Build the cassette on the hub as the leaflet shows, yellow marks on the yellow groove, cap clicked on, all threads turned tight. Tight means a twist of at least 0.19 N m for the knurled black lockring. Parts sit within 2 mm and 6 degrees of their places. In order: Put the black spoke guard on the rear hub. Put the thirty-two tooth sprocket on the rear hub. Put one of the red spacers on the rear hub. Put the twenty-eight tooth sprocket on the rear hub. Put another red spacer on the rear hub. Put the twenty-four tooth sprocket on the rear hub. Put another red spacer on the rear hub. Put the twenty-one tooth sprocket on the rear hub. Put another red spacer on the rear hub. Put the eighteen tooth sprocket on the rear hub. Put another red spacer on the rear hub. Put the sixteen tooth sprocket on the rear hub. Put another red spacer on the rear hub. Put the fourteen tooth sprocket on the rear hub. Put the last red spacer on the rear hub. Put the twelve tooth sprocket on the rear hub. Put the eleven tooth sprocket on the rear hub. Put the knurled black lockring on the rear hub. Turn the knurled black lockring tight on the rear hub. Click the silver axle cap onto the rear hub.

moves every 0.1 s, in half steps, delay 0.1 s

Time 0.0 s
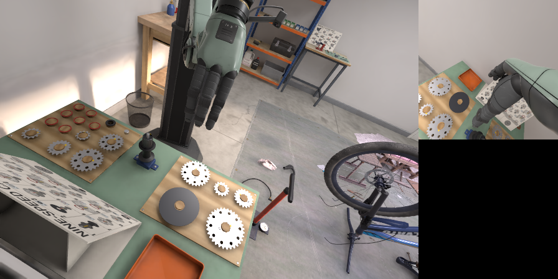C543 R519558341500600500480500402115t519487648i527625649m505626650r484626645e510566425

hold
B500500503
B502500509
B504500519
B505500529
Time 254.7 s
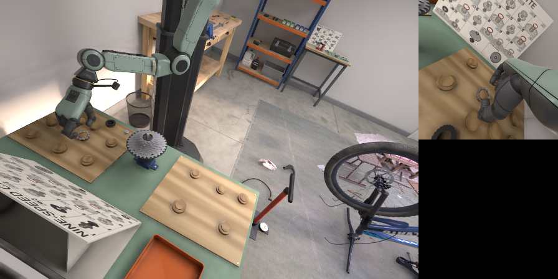C543 R417650386500600499474499403030t522522629i522590631m508553590r487549580e489595468

hold
R501498498500500500500
hold
R500500500
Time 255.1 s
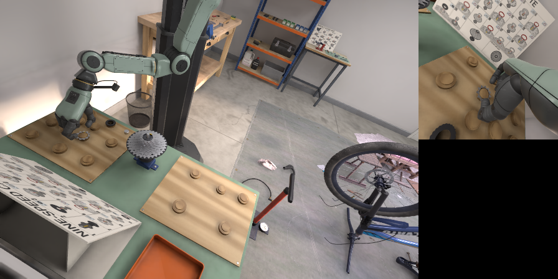C543 R417650386500600499474499403030t522522629i522590631m508553590r487549580e489595468

R502508501
R500520500
R500526500
R500522500
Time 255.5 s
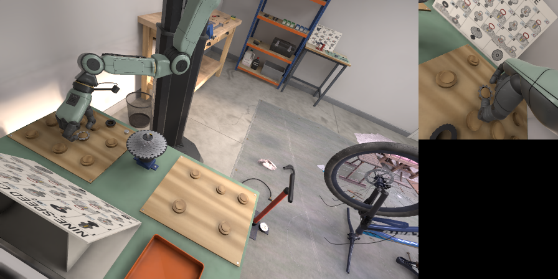C543 R417654386500600499474499403030t522522629i522590631m508553590r487549580e489595467

R500514500
hold
hold
hold
hold
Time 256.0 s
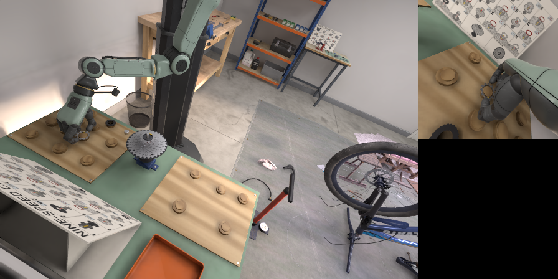C543 R417656386500600499474499403030t522522629i522590631m508553590r487549580e489595467

Rt500504499i500497499
Rt501505499i501495499
hold
Rt501503500i501495500
Rt500501500i500499500
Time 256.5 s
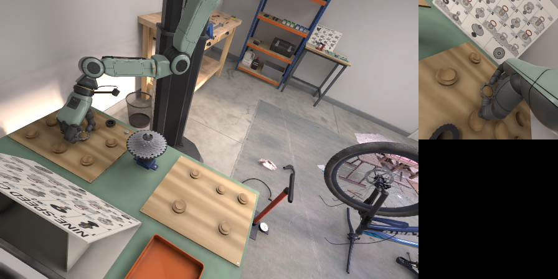C543 R417656386500600499474499403025t522526629i522586630m508553590r487549580e489595467

R500502500t500502499i500498499m500500497r500500497
Rm500500496r500500496
Rt500503499i500497499
Rm500500496r500500497
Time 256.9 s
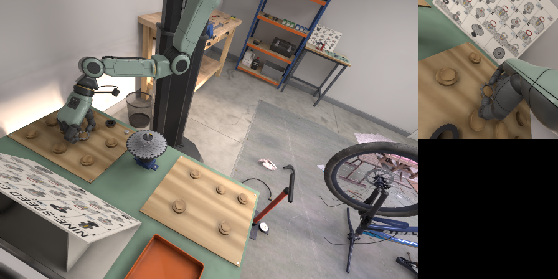C543 R417656386500600499474499403025t522526628i522586630m508553586r487549577e489595467

Rm500500496r500500497
hold
Rm500500498r500501498
hold
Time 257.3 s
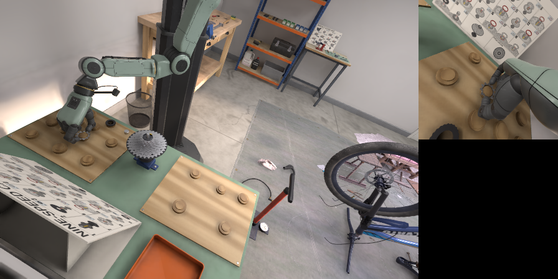C543 R417656386500600499474499403024t522526629i522586630m508553582r487549573e489595467

R500496500
R500486500
R500476500
R500470500
R500476500
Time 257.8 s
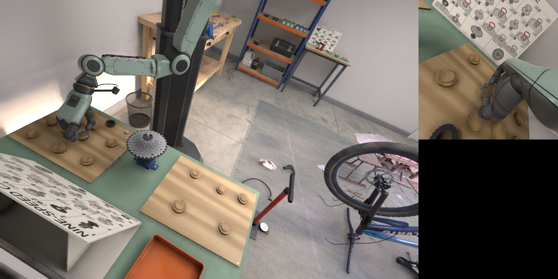C543 R417652386500600499474499403024t522526629i522586630m508553582r487550573e489595468

R500488500
hold
hold
R511482497500504500500
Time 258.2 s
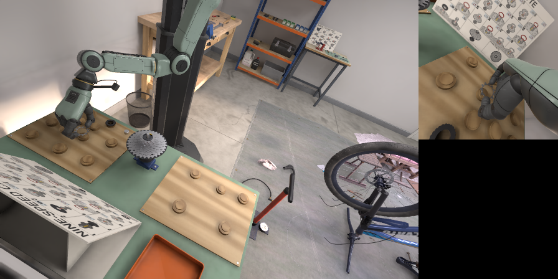C543 R417650386500600499474499403024t522526629i522586630m508553582r487550573e489595468

R525462492500506500500
R549450487502510499500
R567446481503516497500
R577446478503518497500
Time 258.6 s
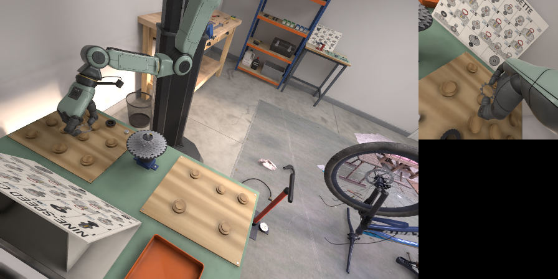C543 R424641384500600500468500405024t522526629i522586630m508553582r487550573e495597469

R579446478505518497500
R577446478505518497500
R577446478503518497500
R579444478503518497500
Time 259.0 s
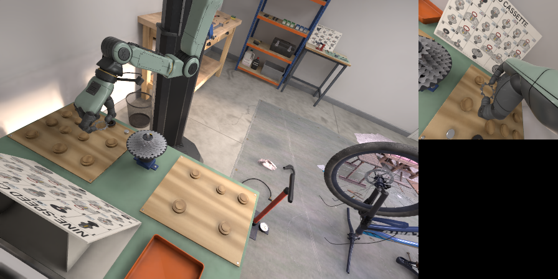C543 R442629379502600503454503411024t522526629i522586630m508553582r487550573e501598471

R579446478503518497500
R581452477505518495500
R584458476505518495500
R589470473505518497500
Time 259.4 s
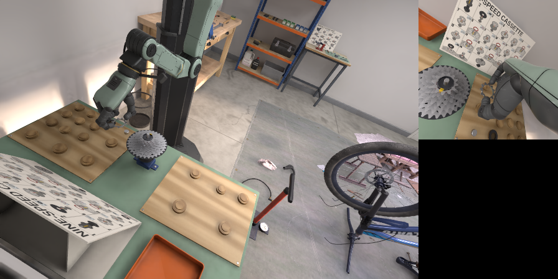C543 R460617374504600505442506419024t522526629i522586630m508553582r487550573e504598468

R589486473503518497500
R575504477503516497500
R556518485503510497500
R529528492
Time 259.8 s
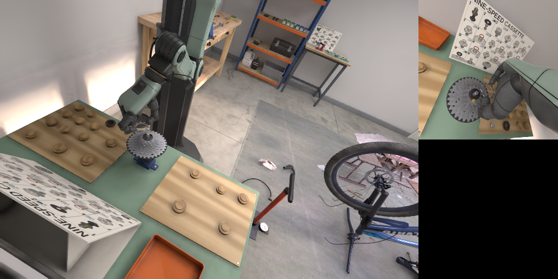C543 R477616369506600506432508427024t522526629i522586630m508553582r487550573e507597465

R509530498501500498500
R500518500
hold
hold
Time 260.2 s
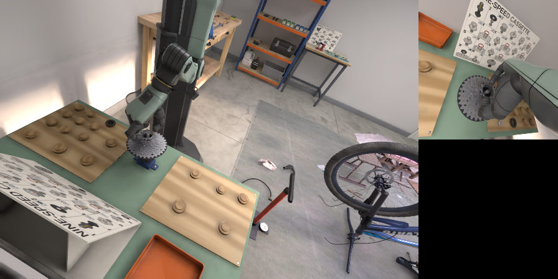C543 R480621369507600507431509428024t522526629i522586630m508553582r487550573e508597466

R500502500
R500506500501498498500
R500506500
R500506500500498500500
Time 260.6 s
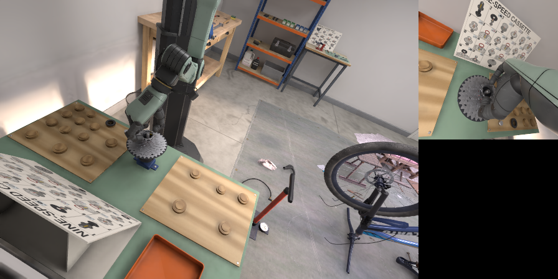C543 R480621369507599507432510427024t522526629i522586630m508553582r487550573e508597466

hold
R501500502
R503500503
R503500503t499502500i501496499r500500499
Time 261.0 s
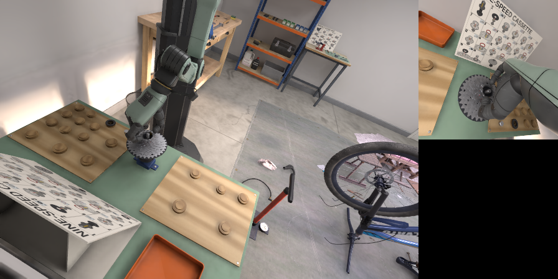C543 R480622369507600507432510427024t522526629i522586630m508553582r487550573e508598467

R503500503495500505500
R503502503492500508500
R503502503491500510500
R501502502491500510500
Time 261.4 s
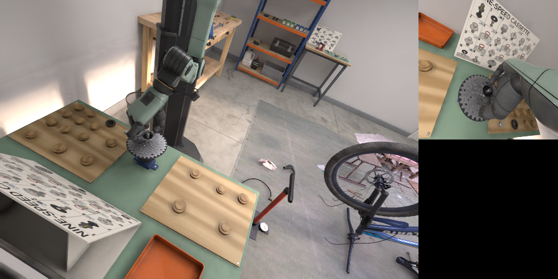C543 R480622369504600504432505427024t521526629i523586630m508553582r487550572e509598470

hold
R500502500
hold
hold
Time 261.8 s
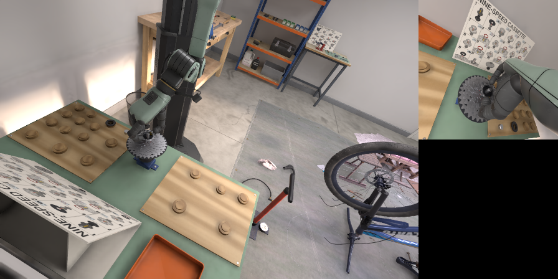C543 R480623369500600500432500427024t521526629i523586630m508553582r487550572e509598473

hold
hold
R500502500
hold
hold
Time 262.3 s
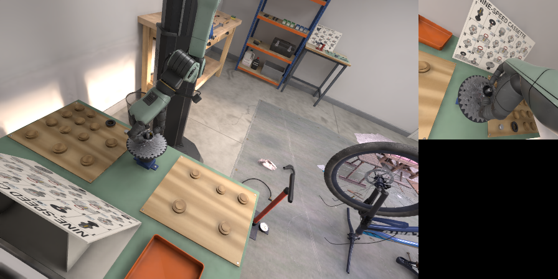C543 R480623369500600500432500427024t521526629i523586630m508553582r487550572e509598473

hold
Rt500501500i500498500
Rt500501500i500499500
Rt500499500i500501500
hold
Rt500498500i500502500
Rt500498500i500502500
Rt499495503i499505503m500500503r500499503
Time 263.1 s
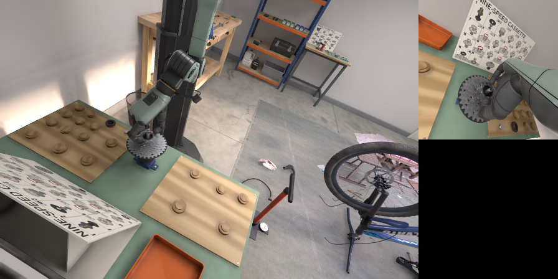C543 R480623369500600500432500427026t521525629i523587631m508553582r487550572e509598473

Rm500500505r500499505
Rt500497503i499503503m500500506r500499506
Ri499501501m500500505r500500505
Rr500500503
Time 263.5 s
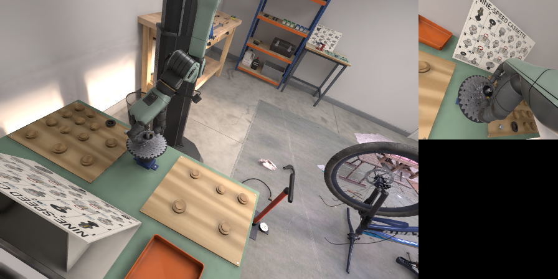C543 R480623369500600500432500427033t521520632i522592634m508553587r487548577e509598473

hold
hold
R500496500
R500484500e499484502
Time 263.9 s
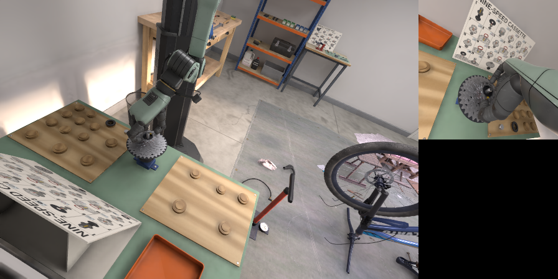C543 R480623369500600500432500427033t521520633i521592634m508553589r487548579e509598473

R500466500e499466502
R500454500e500458500
R500450500e499458498
R500452500e501458498
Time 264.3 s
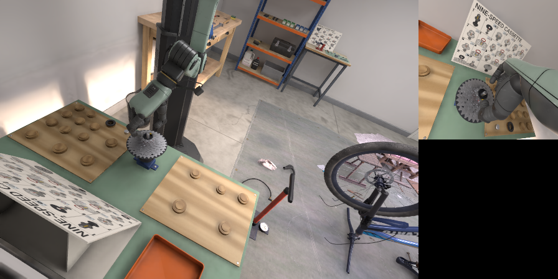C543 R480613369500600499432499427033t521520633i521592634m508553589r487548579e509590473

R500458500e500458500
R500470500e501460504
R502486501e500474506
hold
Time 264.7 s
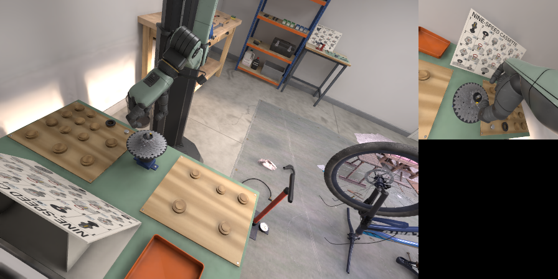C543 R480607369500600500432500427033t521520633i521592634m508553589r487548579e509583473

R500500500
hold
hold
R484512514500490500500t500502497i500499498
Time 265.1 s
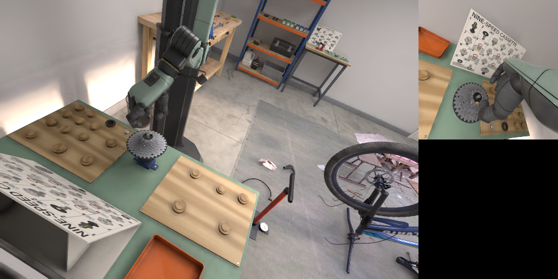C543 R480607369500600500432500427033t521520633i521592634m508553589r487548579e509582473

R467528530500478500500t501504497i501498498
R455538542498470499500t500506499i501494499m500500499r500500499
R450540546498466501500t500500499i500499498m500500501r500500501
R447544548498464501500t500500501i500500499
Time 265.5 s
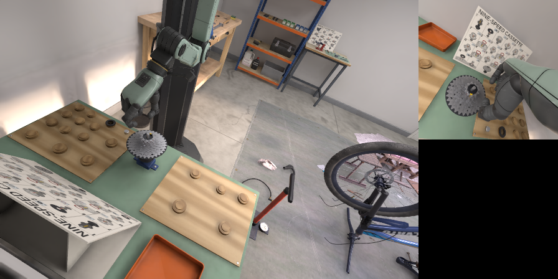C543 R472613376500600499447499415027t522525631i522588632m508553589r487548579e510583480

R448546546500464500500t501506499i501494498m500500498r500500498
R448546546500464500500t500499498i500500499m501500500r499500500
R448544546499464502500t500501498i500498499m500499500r499500500
R447544548499464502500t500497499i500503500m500500501r500500501
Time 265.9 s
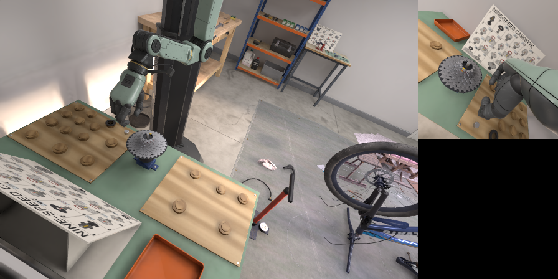C543 R459624387500600499476499403026t522525629i522587630m508552589r486548579e513583486

R448544546499464502500i500501500
R448546546499464502500
R448546546502462501500
R448544546502462501500
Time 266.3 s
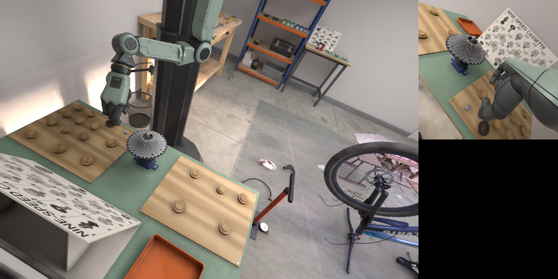C543 R448635397501600498504498400027t522524629i522588630m508552589r486549579e509583482

R446544545502464501500
R448544546501464502500
R451544542501466502500
R464544532502476501500
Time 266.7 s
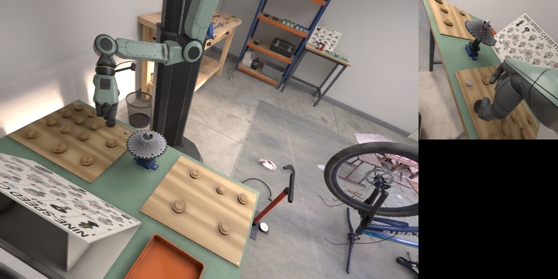C543 R438643406500600497528497404027t522524629i522588630m508552589r486549579e500582477

R481540517502486501500
R492524508
hold
hold
